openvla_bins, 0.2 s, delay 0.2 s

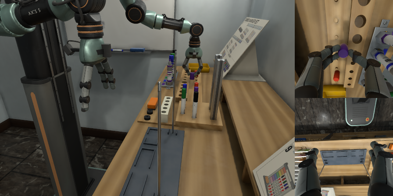R -133 -12 533, 2 91 41, 22 -40 89, 126, tips 0 -75 146, 12 74 147, -12 74 147. L 254 -140 1106, 2 91 40, -97 -7 21, 18, tips 0 18 145, 12 -16 146, -12 -17 146. Base. Camera 1201, -2 -91 -41

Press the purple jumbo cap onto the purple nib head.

128 128 128 128 128 128 255 128 128 128 128 128 128 128 128 128 103 104 115 128 128 128 5 128 126 127 128 129 127 128 129 127 128 128 128
